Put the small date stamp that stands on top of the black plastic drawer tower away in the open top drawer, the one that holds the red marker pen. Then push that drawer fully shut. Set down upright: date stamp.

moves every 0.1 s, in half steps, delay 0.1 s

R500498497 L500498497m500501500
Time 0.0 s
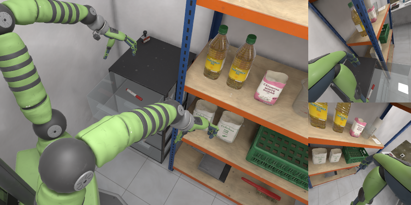C552 R537715376500600500597500523118t515472641i523610644m506610644e457615303 L459709487500600500403500477118t515527641i523390644m506390644e383612416

L501500508500498500500t500495502i500506500m500506500
L504504527501496498500t500489502i500512500m500512500
R497498497 L510510554501492496500t500489502i500512500m500512500
L517516581502488494500t500492502i500505500m500505500
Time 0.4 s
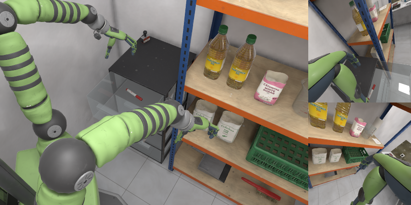C552 R537715376500600500597500523118t515472641i523610644m506610644e457615303 L460710492501600500403501475102t515518643i523401644m506400644e385612419

L522520603502486494500t500497501i500505500m500505500
L525522615502484494500t500498502
L526524618503482493500t500499499
L526524618505482494500t500499500
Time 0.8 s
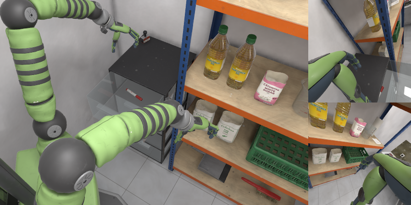C552 R537715376500600500597500523118t515472641i523610644m506610644e457615303 L464714511504600500406504466095t515515645i523405644m506405644e400615430

L526524618505482494500
L527524619505482494500t500499498
L527524619506482492500t499500498
L527524619506482492500t500497498
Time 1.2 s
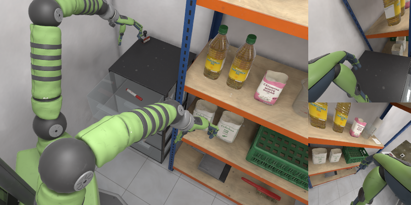C552 R537715376500600500597500523118t515472641i523610644m506610644e457615303 L470719533508600503411508456096t515516644i523405644m506405644e414624442

L526524618506482492500
L527524619505482494500
L527524619505482494500
L527522619505484494500
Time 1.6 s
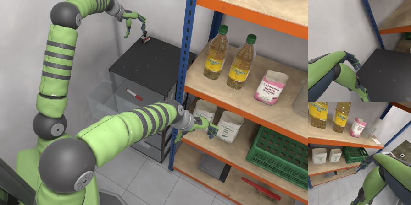C552 R537715376500600500597500523118t515472641i523610644m506610644e457615303 L475724554511599506416512447092t515513643i523405644m506405644e424637454

L527522619506482492500
L528522618506482492500
L526524611508484493500
L524524601507486495500
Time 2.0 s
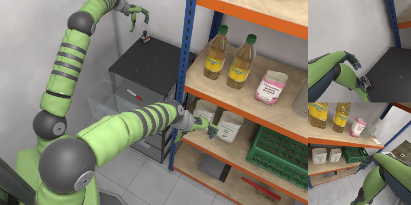C552 R537715376500600500597500523118t515472641i523610644m506610644e457615303 L480728576514599510422517439092t515512643i523405644m506405644e431656467

L517530575505488497500
L512538546
L506536521503496497500
L502524507
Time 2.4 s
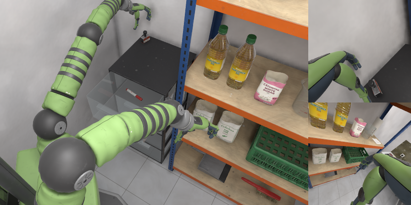C552 R537715376500600500597500523118t515472641i523610644m506610644e457615303 L483735586514598512426519436092t515512643i523405644m506405644e433671474

L499510502
hold
hold
L498498496
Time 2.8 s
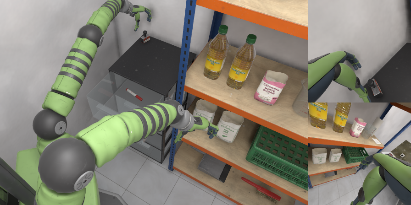C552 R537715376500600500597500523118t515472641i523610644m506610644e457615303 L483737587515598513426520436092t515512643i523405644m506405644e432672474

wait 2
L502506491t500498501i500501500m500501500
L508524483t500494502i500504500m500502500
L511550480t500499500i500501500m501500500
L511574483t500496501i500503500m500502500
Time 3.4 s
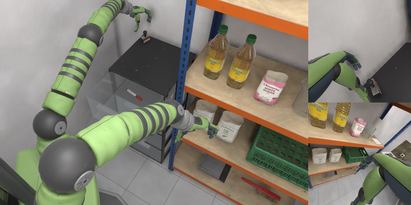C552 R537715376500600500597500523118t515472641i523610644m506610644e457615303 L484740586515598513426520436087t515509644i523408644m506406644e433671474

L508586491t500501499m500503500
L505588497t500499500i500503500m500502500e511548509
L504572498t500495502i500506500m500503500
L500554500t500499500i500501500
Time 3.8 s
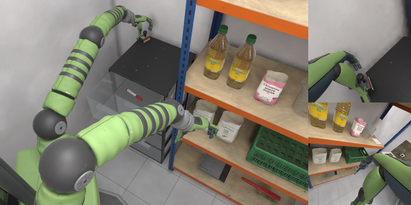C552 R537715376500600500597500523118t515472641i523610644m506610644e457615303 L485755585515598513426520436085t515509644i523410644m506409644e435678475

L500530500t500498501i500503500m500502500
L498514499t500504498i500498500
Lt500502499i500501500m500501500
Lt500497501i500505500m500503500
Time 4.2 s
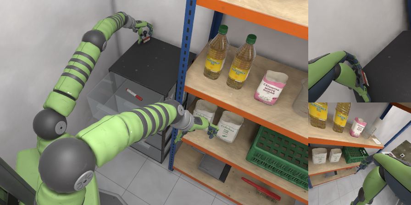C552 R537715376500600500597500523118t515472641i523610644m506610644e457615303 L486761585515598513426520436082t515508644i523412644m506411644e435681476

L498496496t500498500i500506500m500505500
Lt500493501i500510500m500510500
Lt500494500i500500499m500512500
Lt500491501i500498500m500505500
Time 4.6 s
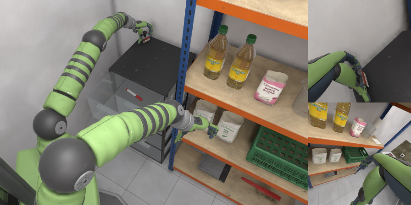C552 R537715376500600500597500523118t515472641i523610644m506610644e457615303 L486761585515598513426520436071t515504644i523419644m506418644e435680476

Lt500498501i500503500m500500499
Lt499494502i500509500m500503499
Lt499488503i499513499m500508498
Lt500485503i499511498
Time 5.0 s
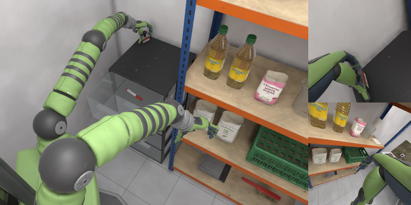C552 R537715376500600500597500523118t515472641i523610644m506610644e457615303 L486761585515598513426520436068t515502645i523420644m506419644e435680476

Lt501485502i499512498m500508498
Lt501486502
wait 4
L497496495
L495494493
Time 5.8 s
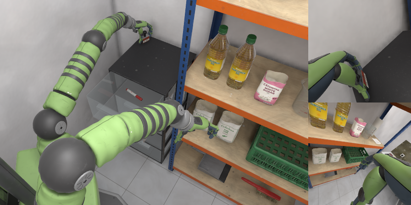C552 R537715376500600500597500523118t515472641i523610644m506610644e457615303 L486761585515598513426520436065t515500646i523420644m506419644e435680476

hold
hold
hold
L496478489500494500500
L492460478500488500500
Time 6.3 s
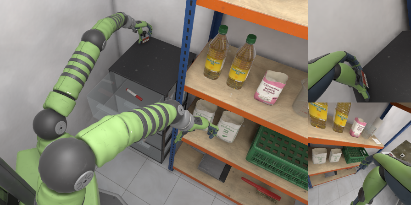C552 R537715376500600500597500523118t515472641i523610644m506610644e457615303 L485760584515598513426520436065t515500646i523420644m506419644e435679476

L485436457500476500500
L481430438500468500500
L474442417500460500500
L470464409500460500500
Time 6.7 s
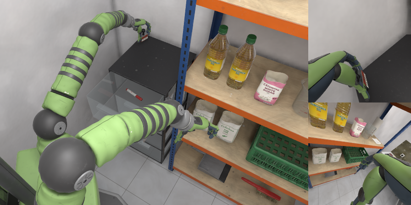C552 R537715376500600500597500523118t515472641i523610644m506610644e457615303 L483751577513598515437520425065t515500646i523420644m506419644e434658467

L472486416500464500500
L476496434500472500500t502487502
L478504444499476502500e445462492
L480506445497478503500e430472500
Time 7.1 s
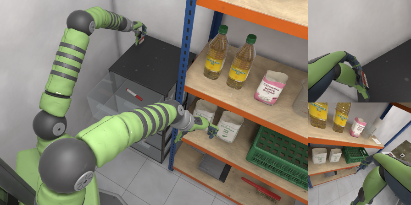C552 R537715376500600500597500523118t515472641i523610644m506610644e457615303 L479748564510598518454521414065t516500646i523420644m506419644e426645461

L477502430499472502500e430470495
L474498415500464500500e449462480
L471496402500458500500e475456464
L469498398500456500500
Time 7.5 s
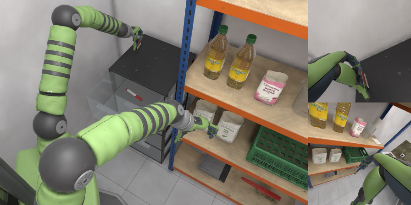C552 R537715376500600500597500523118t515472641i523610644m506610644e457615303 L474749553506598519470520407065t516500646i523420644m506419644e416638458

L468500400500456500500
L465502400500456500500
L468502400499456502500t500487502m500507499
L466502398499456502500
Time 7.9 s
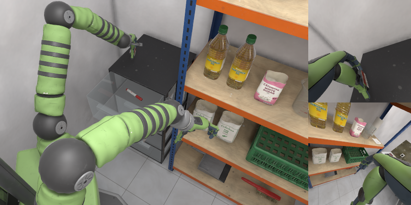C552 R537715376500600500597500523118t515472641i523610644m506610644e457615303 L469749535502598521496521402065t516500646i523420644m506419644e415631451

L468502400499456502500
L468502400499454502500
L468502400497454500500
L467502401497454500500
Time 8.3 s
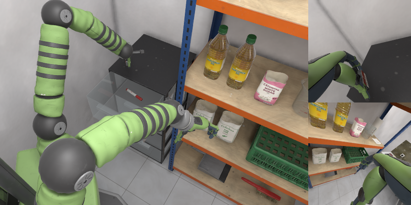C552 R537715376500600500597500523118t515472641i523610644m506610644e457615303 L463749518496598520522521405065t516500646i523420644m506419644e416628447

L467502401499454502500
L467502401499454502500
L468504402499456502500
L470510409497460500500
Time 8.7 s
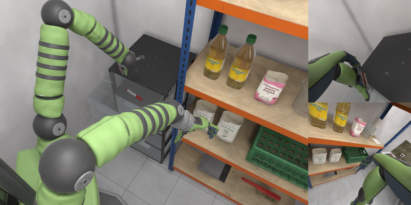C552 R537715376500600500597500523118t515472641i523610644m506610644e457615303 L457750501491598518547521414065t516500646i523420644m506419644e418626444

L476530424497466500500
L481550444497474500500
L489560466499484502500
L494552482t500488502e529534534
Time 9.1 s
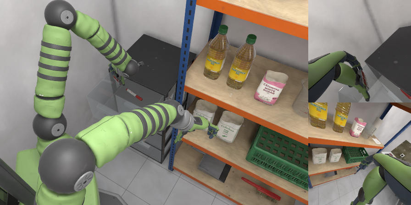C552 R537715376500600500597500523118t515472641i523610644m506610644e457615303 L453756489488598516563520425065t516500646i523420644m506419644e423629446

L496534492
L498514496498498499500
hold
hold
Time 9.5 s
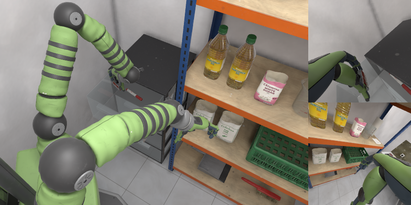C552 R537715376500600500597500523118t515472641i523610644m506610644e457615303 L452762487487598515564520426065t515500646i523420644m506419644e425632449

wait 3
L498498499
hold
hold
L498516499
L498538499
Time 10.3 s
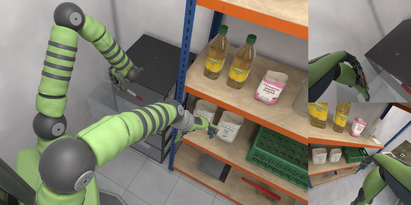C552 R537715376500600500597500523118t515472641i523610644m506610644e457615303 L452762487487598514565519426065t515500646i523420644m506419644e425632449

L498572499
L500596497
L500614497
L500622497
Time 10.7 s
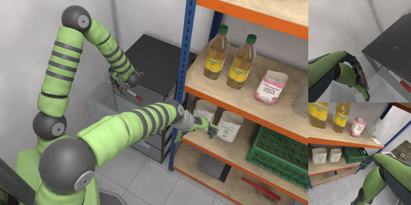C552 R537715376500600500597500523118t515472641i523610644m506610644e457615303 L452775488487598514565519426065t515500646i523420644m506419644e434643456

L498624499e557606551
L498624499e552612547
L498618499e545610539
L500608497e540602530
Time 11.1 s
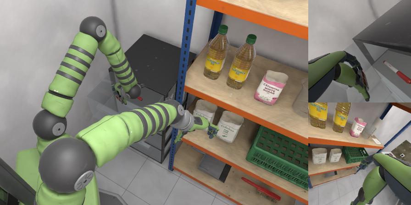C552 R537715376500600500597500523118t515472641i523610644m506610644e457615303 L453797488487598514565520426065t515500646i523420644m506419644e443662465

L497582497e529580521
L497558497e520556513
L498536499e515538507
L500524497e509528505
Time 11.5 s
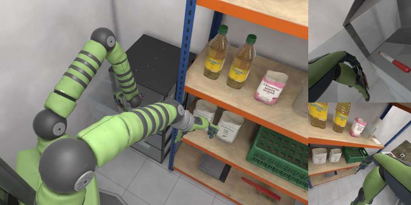C552 R537715376500600500597500523118t515472641i523610644m506610644e457615303 L452812488487598514565519426065t515500646i523420644m506419644e448673468

L500512497e505518504
hold
hold
L498502499500500500500
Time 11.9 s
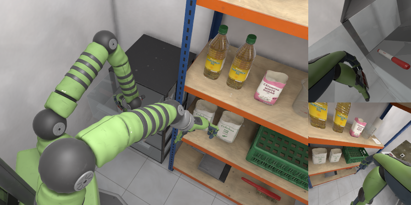C552 R537715376500600500597500523118t515472641i523610644m506610644e457615303 L452814487487598515565520426065t515500646i523420644m506419644e448675468

hold
Lt500492501i499509499m500505499
Lt500497501i500503500m500502500
Lt500501500i500499500m500499500
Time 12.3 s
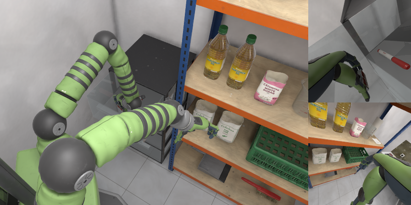C552 R537715376500600500597500523118t515472641i523610644m506610644e457615303 L452814487487598515565520426067t515501645i523420644m506419644e448675468

Li500499500m500498500
Lt500501500i500498500m500498500
L498498499t500501500i500497500m500497500
Lt500504499i500493500m500494500
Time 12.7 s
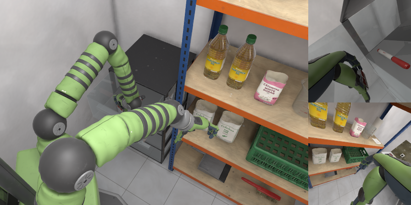C552 R537715376500600500597500523118t515472641i523610644m506610644e457615303 L452815487487598515565520426071t515503645i523418644m506417644e448675468

Lt500506498
R497500497t500503501i500497500m500497500 L498494499t500507498i500493500m500494500
R483510505500494500500t500508502i500492500m500492500 L500478497t500508501i500493499m500493499
R467522512500486500500t500510502i500488500m500488500 L501454496t500505501
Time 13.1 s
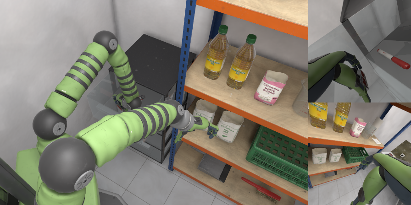C552 R537716376500600500597500523116t515476642i523607644m506607644e457615303 L452814488487598515565520426086t515510644i523409644m507409644e448675468

R442538525500472500500t500510503i500488500m500488500 L502422494t500502499i500497500
R424550534500464500500t500510501i500488500m500488500 L502394494t500498497i500504500m500504500
R411562541500458500500t500510500i500488500m500488500 L502376494t500495498i500506500
R405566544501456498500i500488500m500488500 L500368497t500495500m500505500e446390462
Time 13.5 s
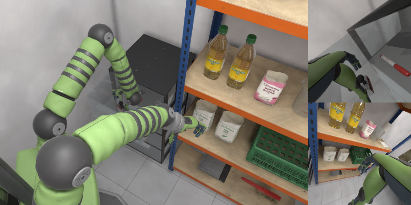C552 R525724382500600499591500542087t515489644i523591644m506591644e454615306 L453798487487598515565520426087t515511643i523410643m507409644e444660464

R401568546502454501500t500505500i500488500m500488500 L498366499t500495501i500504500m500505500e440394457
R400568545502454501500t500505501i500495500m500495500 L497366500t500498501i500502501m500501500e434396452
R402568545502454501500t500507499i500495500m500495500 L497366500498500499500t500493502i499505500m500502500
R402568542500454500500t500508499 L496366502495500496500t500499500i500501500
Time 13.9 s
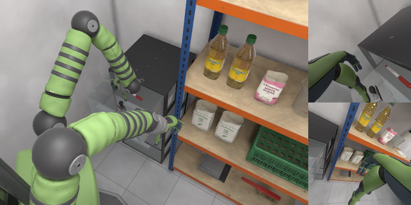C552 R508736390500600500576500565072t515495645i523581644m506581644e450617313 L453775487487598515565519426078t515506644i523414644m506413644e432641455

R402568545500454500500t500506500 L495366503492500494500t500495501i500504500m500503500
R402566545502456501500 L495366503488500490500t500501499i500499500m500501500
R402568545502456501500t500504501 L496370502484500487500
R402568545502456501500i500498500m500498500 L496378502483500483500
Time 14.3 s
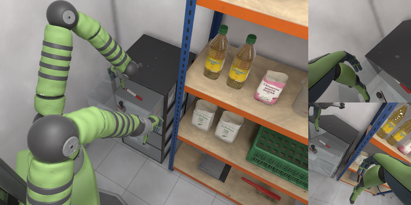C552 R491748399500600500555500583063t515501645i523578644m506579644e442622324 L452752488492599508565511425074t515504644i523415644m506415644e417625442

R402568545500454500500i500500499m500499500e447544573 L496404502486500486500t500501500i500499500
R404568546500454500500t500502501i500498500e449548569 L496430502488500490500
R404568546502454501500t500501500i500501500m500501500e455550566 L497464497
R404568546502454501500e464552561 L498482499497500497500
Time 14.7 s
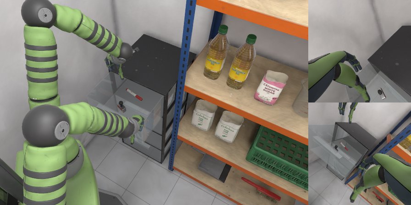C552 R474761407500600499530501595059t515503646i523577644m506578644e434630336 L452738488499600500566501425075t515505644i523415644m506414644e407618433

R402568545502454501500e466552558
R402566545501454498500e472554554
R405564544502456501500e475554550
R413560541502460501500e479552545
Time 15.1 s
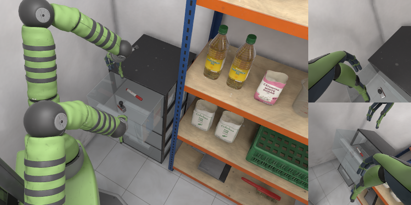C552 R457773416500600500502500600060t515503646i523578644m506579644e428639346 L452738488500600500566500425075t515505644i523415644m506414644e407617433

R431548532502468501500e487544536
R450534521500478500500e490532525
R473516511500488500500e497516513
R487506503e498508506
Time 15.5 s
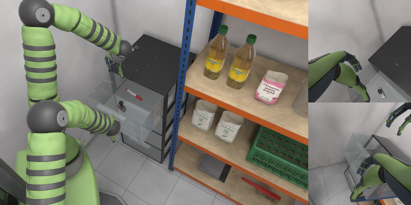C552 R447780420500600499486501599060t515503646i523578644m506579644e426646351 L452738488500600500566500425075t515505644i523415644m506414644e407617433

Re502502501
hold
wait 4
R498496496
hold
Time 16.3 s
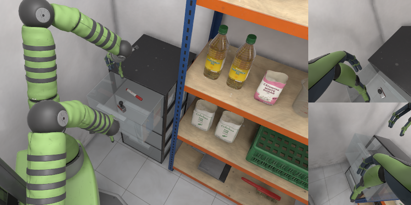C552 R447780421500600499486501599060t515503646i523578644m506579644e426646351 L452738488500600500566500425075t515505644i523415644m506414644e407617433

hold
hold
R508498512
R517498527
R526498541
